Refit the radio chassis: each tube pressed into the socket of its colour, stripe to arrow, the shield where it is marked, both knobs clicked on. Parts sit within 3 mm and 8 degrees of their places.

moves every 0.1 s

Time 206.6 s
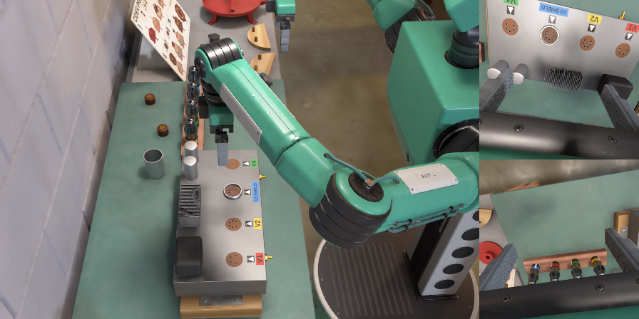C546 R530692548500600500505500400110e573652628 L493692448500600500505500400110e545651372

R501499499 L501499499
B499498503
B498493511
B496486523
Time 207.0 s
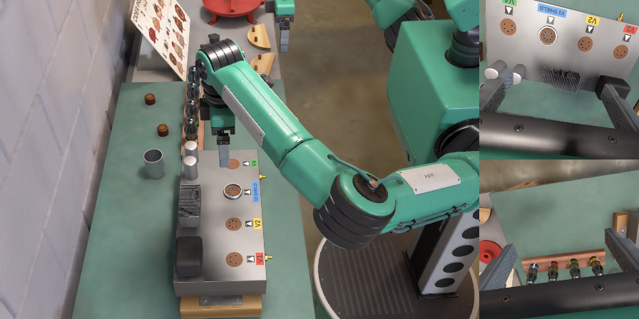C546 R529692547501600501507500400110e572652628 L494692447500600500507500400110e547651372

B493479535
B491473546
B490467555
B489462562
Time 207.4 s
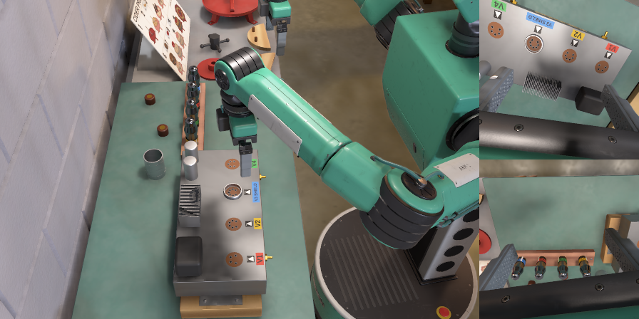C546 R524692543500600501521500402110e556652630 L504692439500600500521500402110e565651372

B488458569
B488455575
B488453578
B487452580
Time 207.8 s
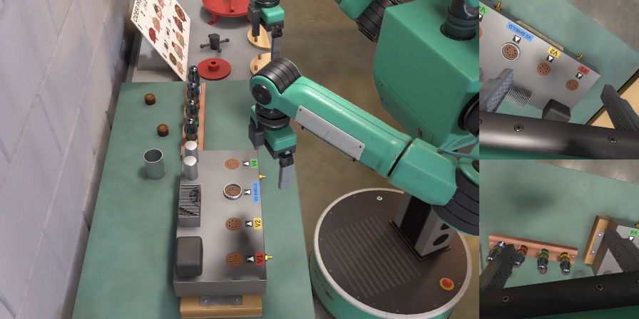C546 R517692536500600501542500409110e531652628 L520692430500600500542500409110e594651378

B487452581
B487454578
B488456574
B488458570
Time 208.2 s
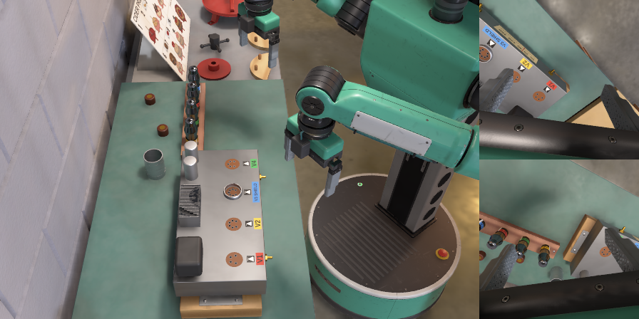C546 R512692527500600501561500421110e504652619 L539692425500600500561500421110e623651391

B489462563
B490468554
B492474544
B494480533
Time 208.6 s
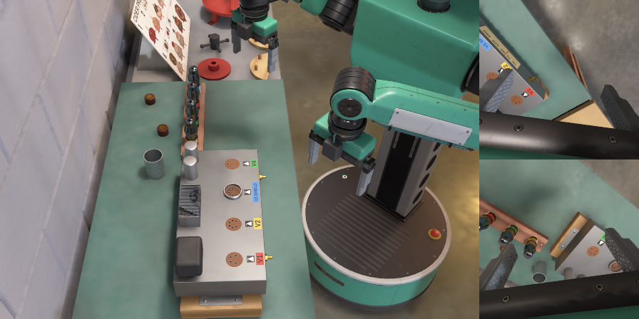C546 R510692521500600501572500431110e487652610 L552692424500600500572500431110e641651404

R502499499 L502500499 B496486523
B498494511
hold
hold
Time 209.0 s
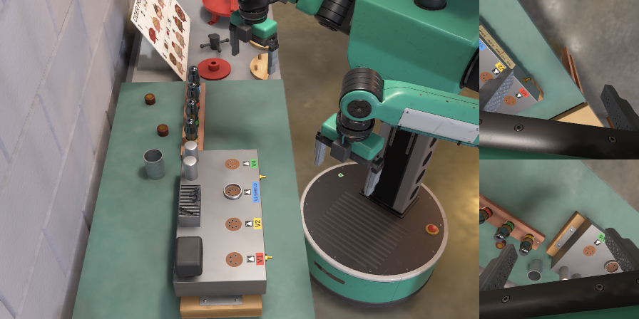C546 R509693520500600501574500433110e483652607 L555692424500600500574500433110e646651408

hold
hold
hold
hold
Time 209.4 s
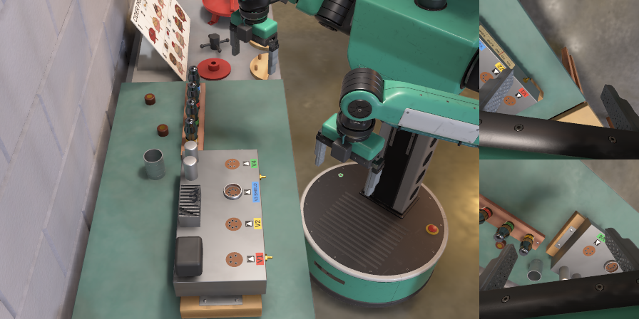C546 R510692520500600501574500433110e483652607 L555692424500600500574500433110e646651408

hold
R499495503500500500460 L504496498
R494493508500500500460 L507492495
R484497518500501500460 L512485491
R475505527500501500471 L516479487
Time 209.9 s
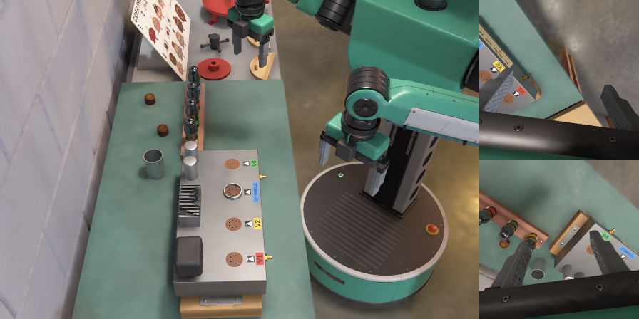C546 R506691523500600501574500433067e483654611 L557689421500600500574500433110e648650407

R468513535500502500500 L521472483
R465518537500503500500e507531538 L524468480
R465520537500503501500e510530537 L524468479e518487503
R465521537500502501500 L524470480e519481507
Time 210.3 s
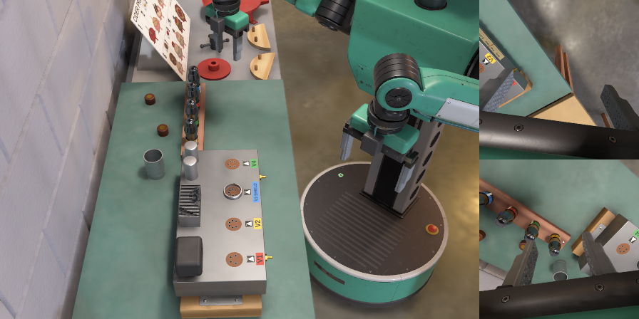C546 R492698538501600500572500430056e486668627 L566677414500600500574500433110e656646408

R465521538501502501500 L520474483e515483507
R465521538501503500500 L516479487e511486506
R465522536500503501500 L511486491e507488506
R466523535500502501500 L507491494e504491505
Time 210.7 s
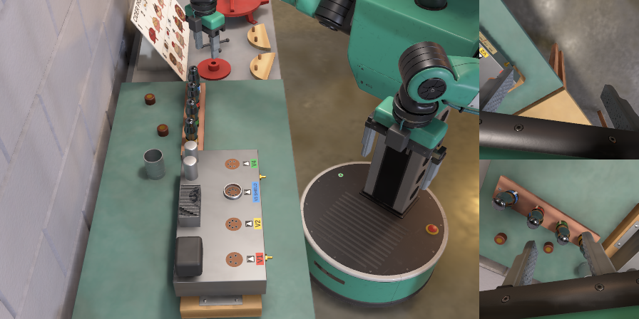C546 R479707552501600501570500428056e492681640 L572669408500600500574500433110e662640411

R472522530501502501500 Le501495503
R479519523 L502499499
R488516513 L502500500
R496511505500500500500
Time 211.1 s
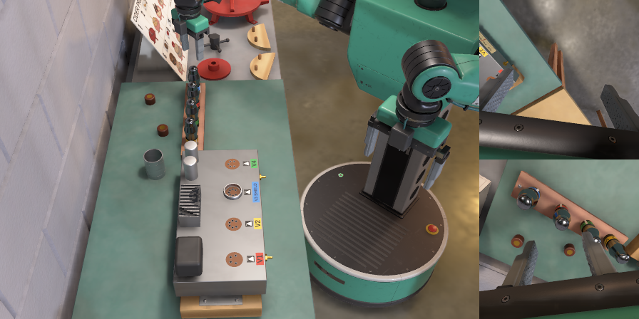C546 R467717564501600501568500427056e497688647 L573667407500600500574500433110e663638411

R500505501
hold
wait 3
L502499500
R503498500 L503499500
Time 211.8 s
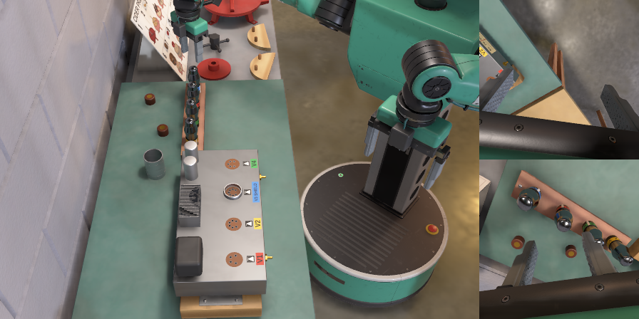C546 R467719564501600501568500427056e497689647 L573667407500600500574500433110e663638411

R503497500
L503499500
hold
hold
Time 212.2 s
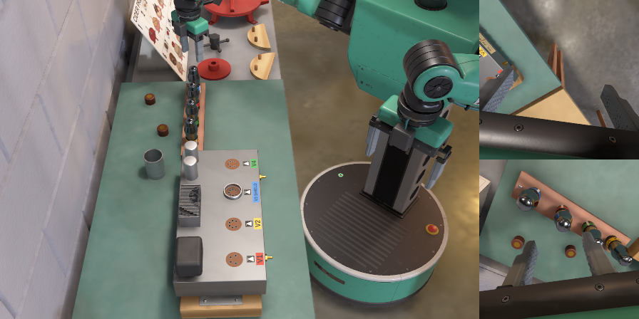C546 R467718564501600501568500427056e497689647 L574667407500600500574500433110e663638411

R501504499
R500511497
R499521495500499500500
R497530493500498500500
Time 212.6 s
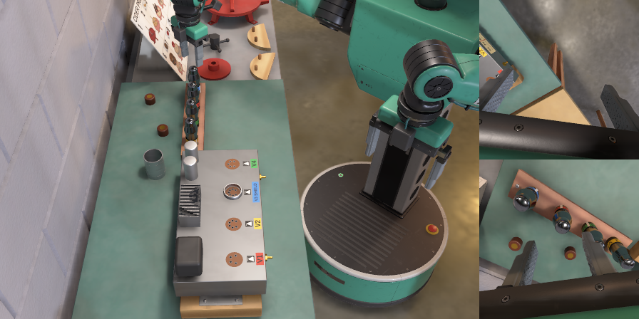C546 R466723563501600501568500427056e497689647 L574667407500600500574500433110e663638411

R497539493500497500500
R498545494499497501500
R500544496499497501500
R501539498
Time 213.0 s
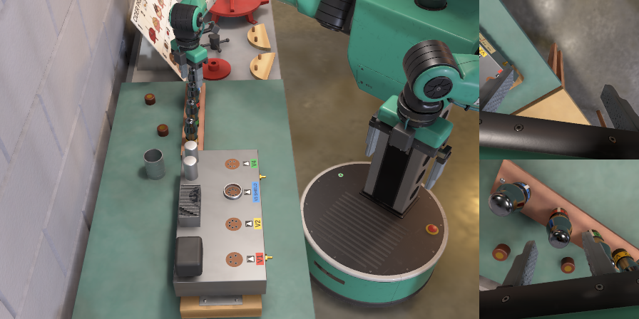C546 R465739561501600501571500430056e497689647 L574667407500600500574500433110e663638411

R501532499500498500500
R501525499
R501516500
R501509500
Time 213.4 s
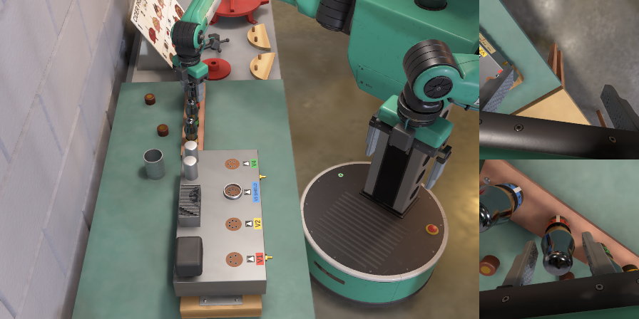C546 R465753560501600501573500431056e497689647 L574667407500600500574500433110e663638411

R501503500
hold
hold
R501498500500500500460
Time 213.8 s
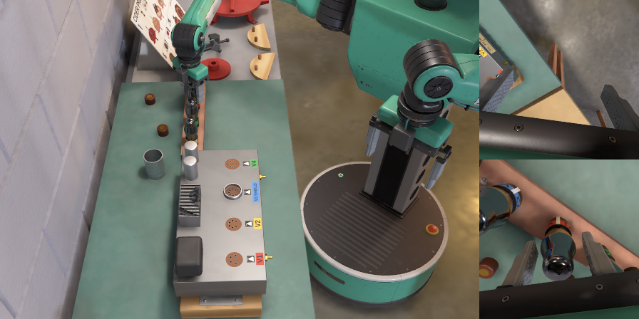C546 R465754560501600501573500431056e497689647 L574667407500600500574500433110e663638411

R501499500500500500460
R501499500500500500460
R501499500500500500490
R501499500500500501490
R501499500500500501490
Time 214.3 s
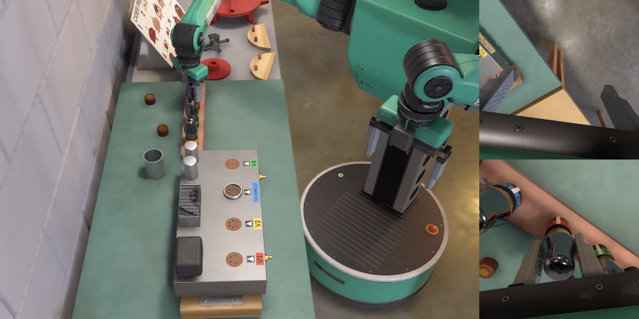C546 R465754560501600501573500431038e497689646 L574667407500600500574500433110e663638411

hold
hold
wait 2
R501494501
R502487501
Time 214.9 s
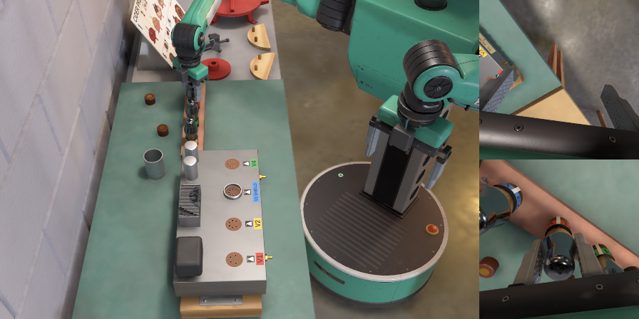C546 R465754560500600501573500431038e497689647 L574667407500600500574500433110e663638411

R502476499
R502466497
R503456494500501500500
R504451490500502500500
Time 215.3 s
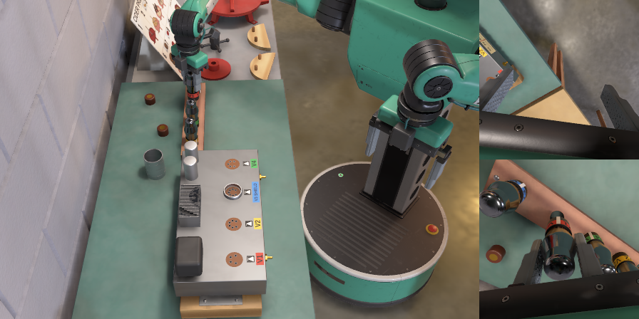C546 R465741559500600500572500431038e497689646 L574667407500600500574500433110e663638411

R505450484500504500500
R506452478500505500500e484479478 Le498500500
R508457470500505500500
R510460463500506500500
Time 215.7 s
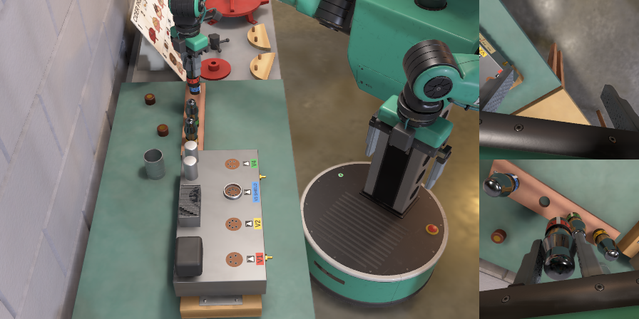C546 R467723552500600500568500427038e491681638 L574667407500600500574500433110e663638411

R512469458500506499500
R512475454500506500500
R512481451500505500500
R513486450500505500500e487469455
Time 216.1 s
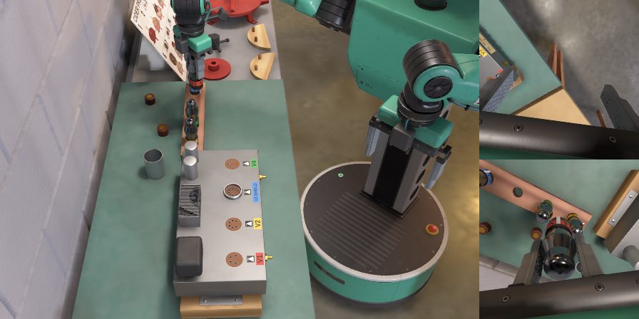C546 R471710531500600501561501421038e483668621 L574667407500600500574500433110e663638411

R513490449499506500500
R513492448499506500500
R513496448499506500500
R513499448500506500500
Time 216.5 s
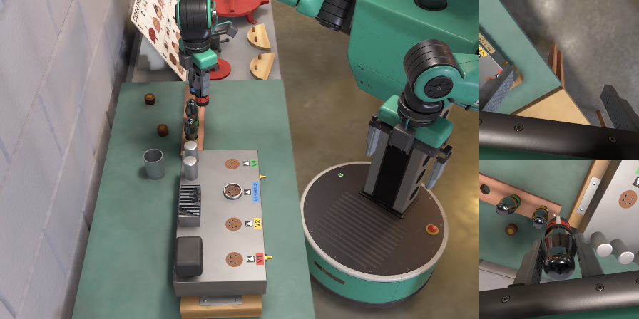C546 R476707509500600501554501416038e480658601 L574667407500600500574500433110e664638411

R513501448500506500500e497486447
R513503448499505500500e500487448
R513504448499505500500e502490448
R513506449499506500500e504495447
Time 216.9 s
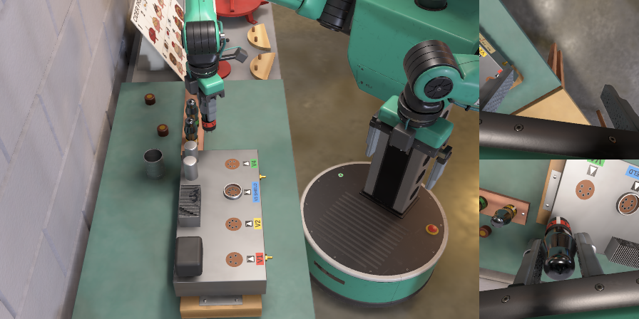C546 R481708487500600501547501412038e479653579 L574667407500600500574500433110e664638411

R513506449499506500500e506497446
R513506449499506500500
R513506449500506500500
R513508449500506501500
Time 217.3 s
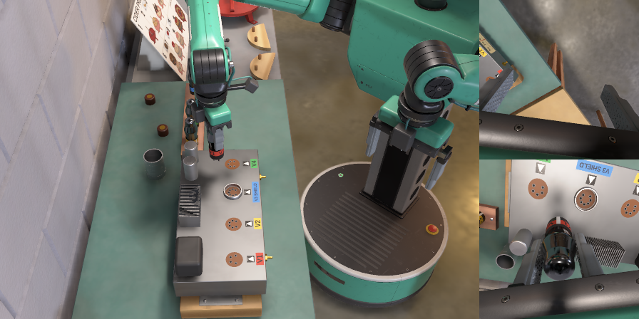C546 R486711467501600501539500408038e483652557 L574667407500600500574500433110e664638411

R512507449499506501500
R512506449499506500500
R512506449499506500500e523508446
R512507449499505500500e527510446
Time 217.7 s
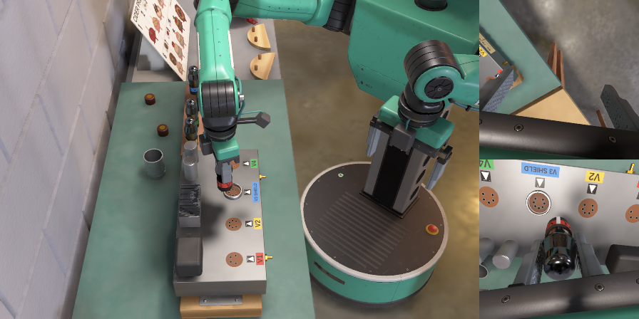C546 R491714443500600501530501405038e491654535 L574667407500600500574500433110e664638411

R512507450499505500500
R512507450500505501500
R511508451500504501500
R510509453499503500500
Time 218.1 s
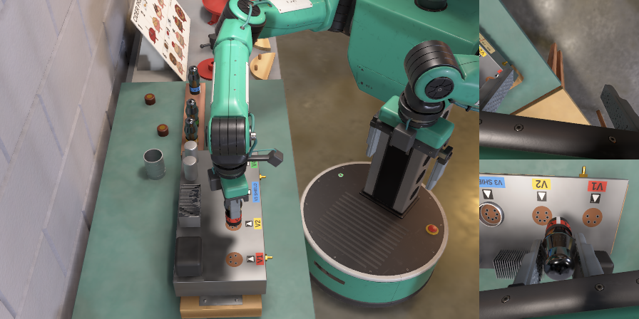C546 R496718421500600501523501403038e506661513 L574667407500600500574500433110e664638412

R508510461499502500500
R506512470
R503510484
R501508496
